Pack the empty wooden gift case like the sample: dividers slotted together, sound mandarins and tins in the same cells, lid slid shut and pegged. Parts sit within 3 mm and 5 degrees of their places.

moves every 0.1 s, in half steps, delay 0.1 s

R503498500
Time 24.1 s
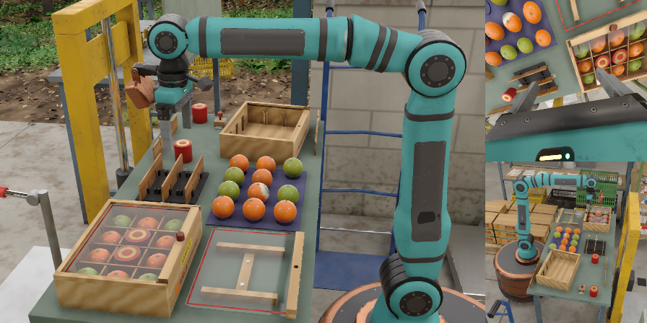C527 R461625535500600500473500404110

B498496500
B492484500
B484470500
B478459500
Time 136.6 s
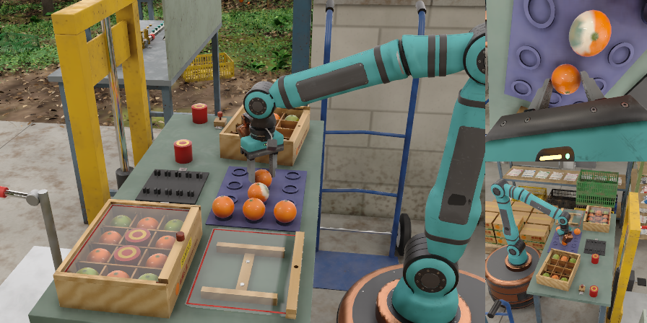C527 R511679583500600500412500452055

R501408502
R499390508500498500500
R495390536500496500500
R490402570500492500500
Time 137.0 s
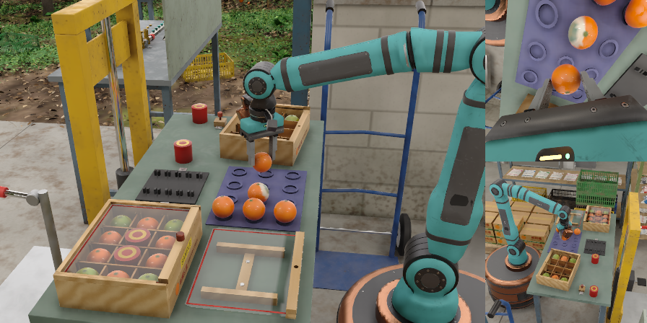C527 R511663584500600500412500452055

R484430605500490500500
R480456626500488500500
R477478638502486499500
R477490645502486499500
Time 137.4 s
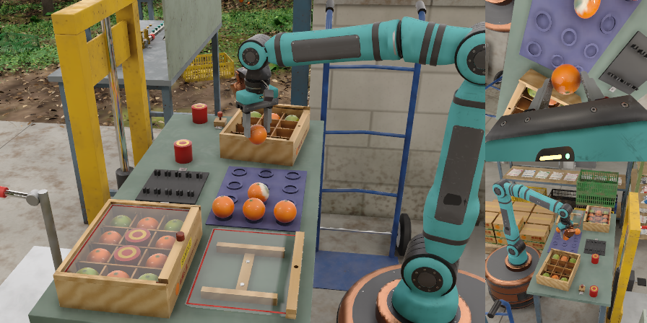C527 R509652599499600499415499447055

R477496648503484500500
R477500648501484502500
R477500645501484502500
R478504643503486500500
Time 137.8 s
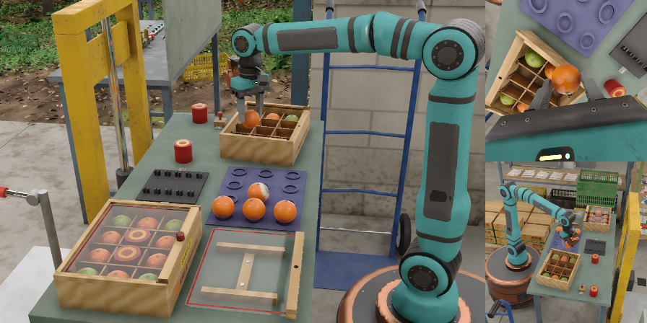C527 R504651625500600499420499439055

R477512635503488500500
R480526623503488500500
R485550589
R491572554502494499500
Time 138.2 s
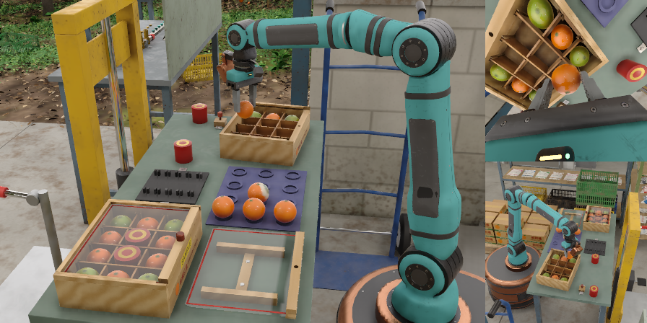C527 R500654652499600499426499432055

R497580525
R499574508
R500558500
R500544497
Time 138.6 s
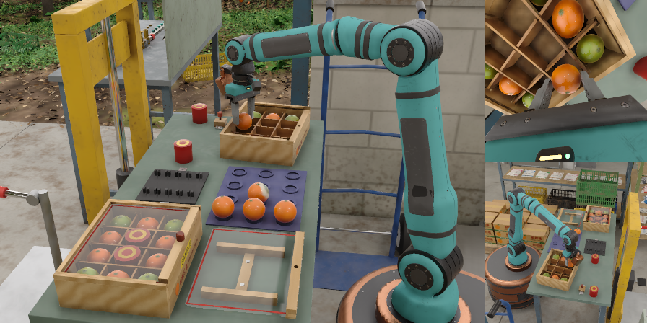C527 R499667658500600500427500431055

R500524497
hold
R500498497
hold
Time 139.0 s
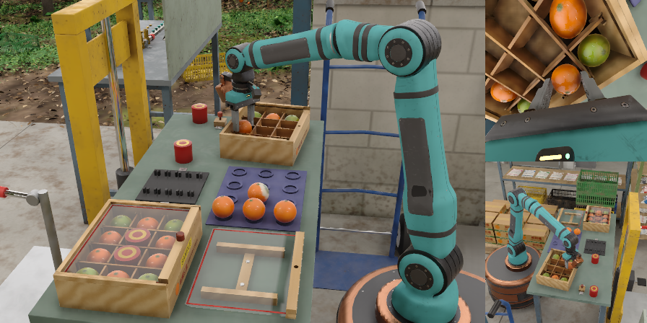C527 R499673658500600500427500431055

hold
R500498497500500500510
R502496499500500500504
hold
R502496499
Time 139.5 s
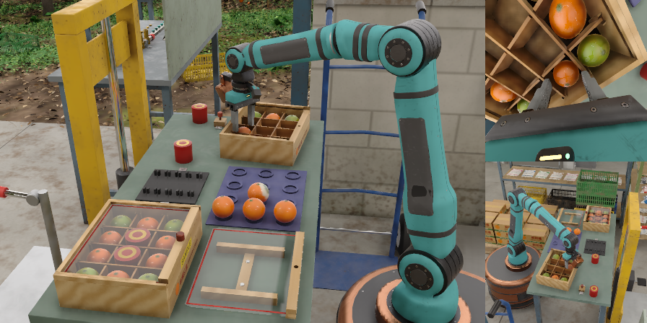C527 R499673658500600500427500431059

R502484496
R502458496
R505430484
R506414458
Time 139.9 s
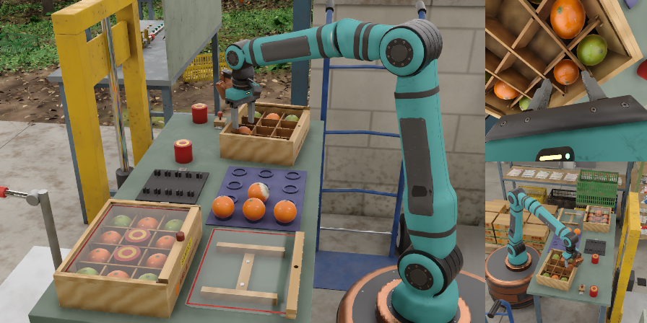C527 R499670657500600500427500431059

R506422422
R507444387
R509468363
R511486349
